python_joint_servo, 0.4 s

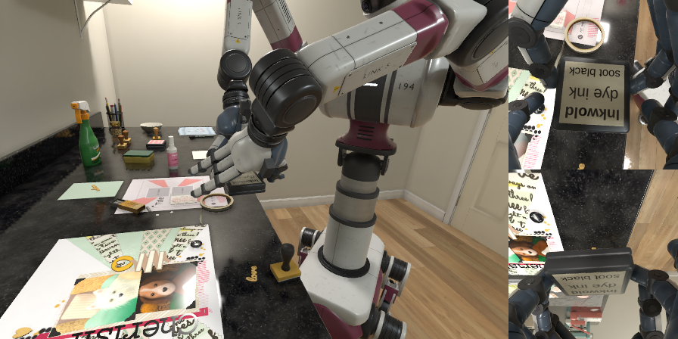R joints 150 15 8 123 -139 8 -4, 511 -167 134, 35 35 -87, -76 64 -5, 70, tips 0 -47 145, 23 78 145, 0 41 143, -23 77 145. L joints 112 -12 37 50 7 -71 -14, 531 -145 139, -39 -49 -78, -78 63 -1, 98, tips 0 59 145, 23 -99 132, 0 -57 147, -23 -99 132. Torso joints 247. Camera 926 113 341, -80 -48 -36, -53 85 4
right.servo_j([2.624, 0.262, 0.143, 2.146, -2.425, 0.134, -0.076])
right.gripper.move(0.070)
right.move_thumb(0.000, -0.047, 0.145)
right.move_index(0.023, 0.078, 0.145)
right.move_middle(0.000, 0.041, 0.143)
right.move_ring(-0.023, 0.077, 0.145)
left.servo_j([1.962, -0.214, 0.654, 0.873, 0.129, -1.245, -0.248])
left.gripper.move(0.098)
left.move_thumb(0.000, 0.059, 0.145)
left.move_index(0.023, -0.099, 0.132)
left.move_middle(0.000, -0.057, 0.147)
left.move_ring(-0.023, -0.099, 0.132)
torso.move(0.247)

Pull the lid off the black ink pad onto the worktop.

right.gripper.move(0.055)
right.move_thumb(0.000, -0.029, 0.143)
right.move_index(0.023, 0.079, 0.145)
right.move_middle(0.000, 0.016, 0.138)
left.servo_j([1.961, -0.215, 0.653, 0.876, 0.129, -1.241, -0.248])
left.gripper.move(0.086)
left.move_thumb(0.000, 0.049, 0.145)
left.move_index(0.023, -0.103, 0.129)
left.move_middle(0.000, -0.049, 0.147)
left.move_ring(-0.023, -0.103, 0.129)
